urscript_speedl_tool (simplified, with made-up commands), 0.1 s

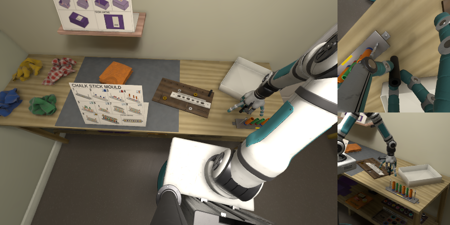R 455 728 381, -1 100 1, 13 -1 99, 14, tips 0 -14 146, 93 -30 143, 10 13 146, -8 11 146, -94 -30 143. Base. Head 12 64. Camera 895, 0 90 44, 100 0 0

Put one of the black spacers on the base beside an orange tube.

speedl(in_tool([-0.115, -0.087, -0.006, 0.00, 0.00, 0.00]), a=5)
rq_move(255)
set_thumb([0.000, 0.000, 0.000])
set_index([0.000, 0.000, 0.000])
set_middle([0.000, 0.000, 0.000])
set_ring([0.000, 0.000, 0.000])
set_little([0.000, 0.000, 0.000])
set_base([0.000, 0.000, 0.00])
set_head([0.00, 0.00])
